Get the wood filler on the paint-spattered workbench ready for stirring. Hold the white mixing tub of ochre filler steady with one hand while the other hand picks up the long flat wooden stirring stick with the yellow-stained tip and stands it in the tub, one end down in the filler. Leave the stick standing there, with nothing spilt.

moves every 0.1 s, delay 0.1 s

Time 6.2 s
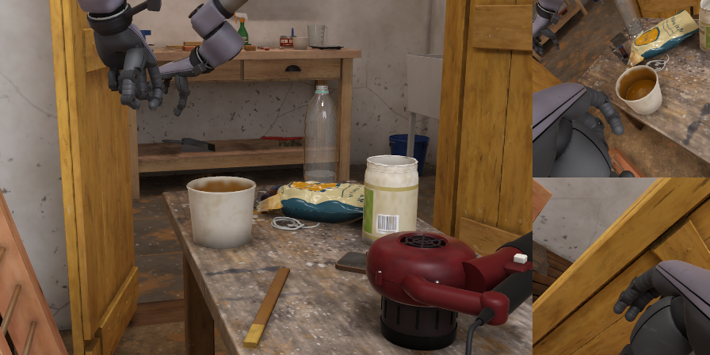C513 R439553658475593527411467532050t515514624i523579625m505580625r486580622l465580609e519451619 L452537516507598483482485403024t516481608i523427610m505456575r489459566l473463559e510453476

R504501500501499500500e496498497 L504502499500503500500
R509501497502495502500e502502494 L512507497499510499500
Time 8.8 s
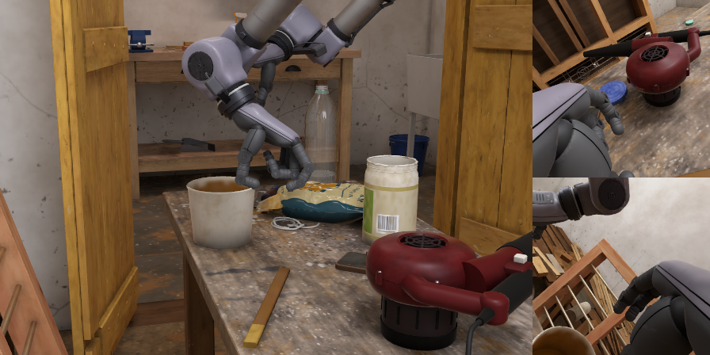C513 R490542580473593476437464431050t515514624i523579625m505580625r486580622l465580609e574458591 L503566503495597475400495500024t516481608i523427610m505456575r489459566l473463559e529458507

hold
R500500500500500500500
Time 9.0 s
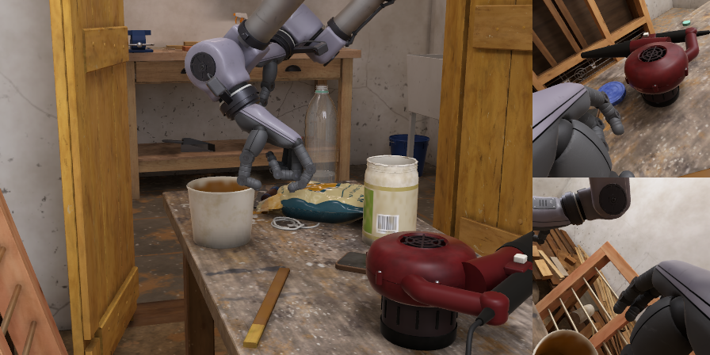C513 R490542580473593476438464431050t515514624i523579625m505580625r486580622l465580609e574457591 L503566503495597475400495501024t516481608i523427610m505456575r489459566l473463559e529458508

R499499500
hold
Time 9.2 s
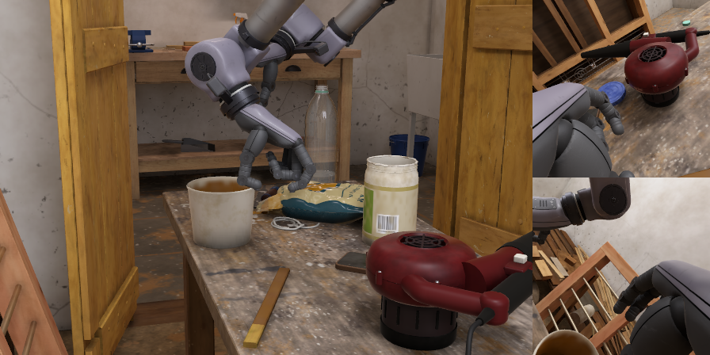C513 R490542580473593476438464431050t515514624i523579625m505580625r486580622l465580609e574457591 L503566503495597475400495501024t516481608i523427610m505456575r489459566l473463559e529458508

hold
R500501500 L500501500
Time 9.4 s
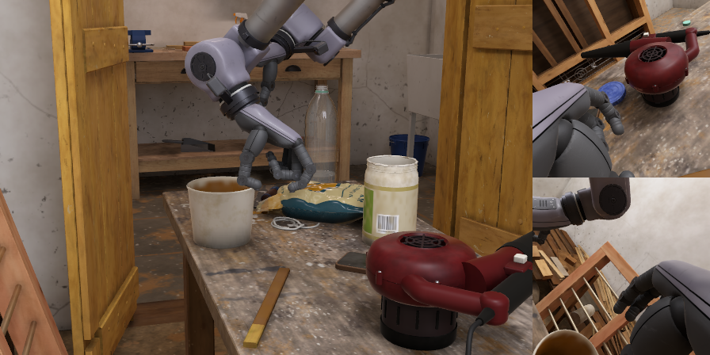C513 R490541580473593476438464431050t515514624i523579625m505580625r486580622l465580609e574457591 L503566503495597475400495501024t516481608i523427610m505456575r489459566l473463559e529458508

R500506500e500506500 L500506500e499506500
R500514500e500514500 L500513500e499514500
